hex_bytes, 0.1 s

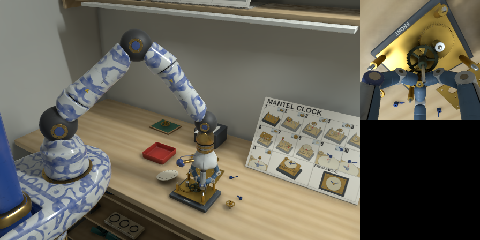R 85 718 907, 0 100 0, 18 0 98, 6, tips 0 -12 132, 10 6 132, -9 5 132. Base. Camera 766, 0 45 89, 100 0 0

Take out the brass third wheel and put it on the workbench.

8047F778D800800800FFF800800800800800800800800800800800800
